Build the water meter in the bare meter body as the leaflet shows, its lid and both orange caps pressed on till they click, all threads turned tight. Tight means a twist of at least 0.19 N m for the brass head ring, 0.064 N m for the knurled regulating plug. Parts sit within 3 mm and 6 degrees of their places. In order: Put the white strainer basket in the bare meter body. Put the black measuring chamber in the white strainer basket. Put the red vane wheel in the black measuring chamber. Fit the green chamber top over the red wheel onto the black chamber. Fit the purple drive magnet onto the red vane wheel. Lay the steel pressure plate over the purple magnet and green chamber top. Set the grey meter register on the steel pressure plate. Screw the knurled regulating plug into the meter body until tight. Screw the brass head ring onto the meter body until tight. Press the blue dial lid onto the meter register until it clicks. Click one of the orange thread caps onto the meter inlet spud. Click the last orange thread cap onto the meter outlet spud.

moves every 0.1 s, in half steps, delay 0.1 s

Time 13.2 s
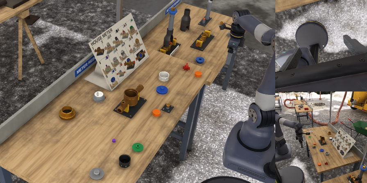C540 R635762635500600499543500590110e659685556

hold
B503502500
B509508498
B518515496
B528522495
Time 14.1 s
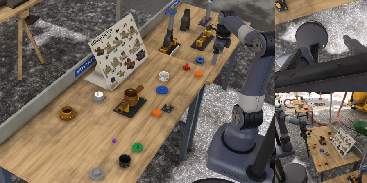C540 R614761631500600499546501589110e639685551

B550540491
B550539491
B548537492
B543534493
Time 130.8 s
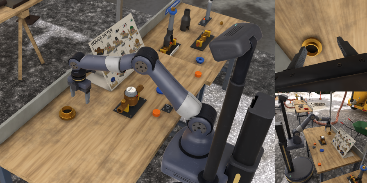C540 R445806590501600500586499449080e522720562

R433514498500464503500
R439524498500466500500
R460536499500478500500
R484542500501492502500
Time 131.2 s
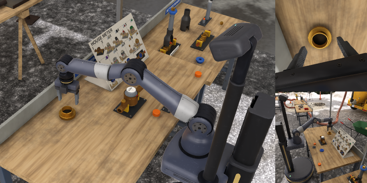C540 R431811590501600500596499473080e511736563

R497526500
hold
hold
hold
hold
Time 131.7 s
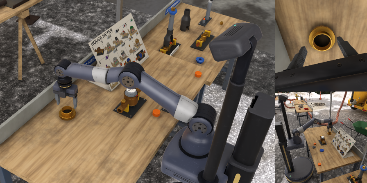C540 R430816590501600501597500475080e509741563

hold
R504496502
hold
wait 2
R503512495
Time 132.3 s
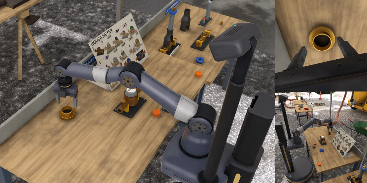C540 R430815590501600501597500475080e509740563

R502524490
R501530492
R501530494498498501500
R503528497
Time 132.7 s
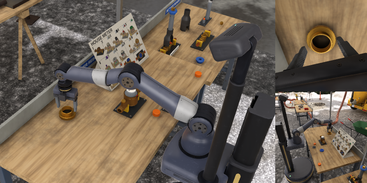C540 R430821588501600500597500475080e508741563

R503524500500500500500
R501514502
hold
hold
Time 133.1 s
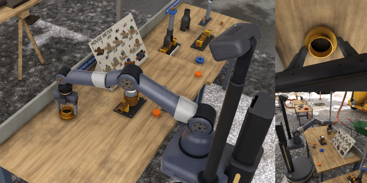C540 R430826588501600500597499475080e508743563

R503496500500500500460
R503496500500500500460
R503498500500500500460
R503498500500500500460
R503498500500500500460
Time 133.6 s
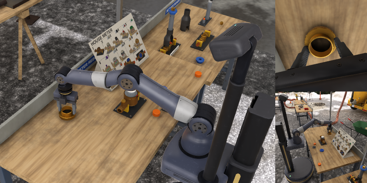C540 R430825588501600500597499475062e507743563

R503498500500500500490
R503498500500500500490
R503498500500500500490
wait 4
R503474500
R503446500
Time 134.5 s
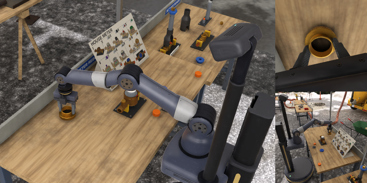C540 R430825588501600500597499475058e508743563

R510416502498496501500
R525406505498490501500
R550418513500478500500
R571448520500468500500
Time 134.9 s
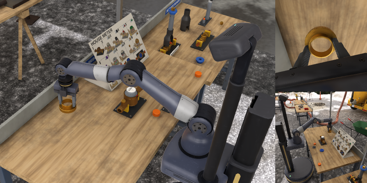C540 R432810589500600500598499479058e511735562

R580466522500464500500
R580474522500462500500
R579476521500462500500
R580478522500462500500
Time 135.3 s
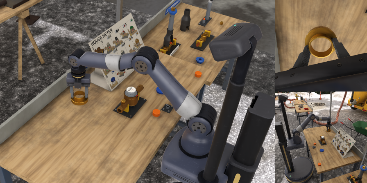C540 R448802593500600500600500505058e523718563

R579476521500462500500
R579476521502464499500
R580476522502464499500
R579478521500462500500
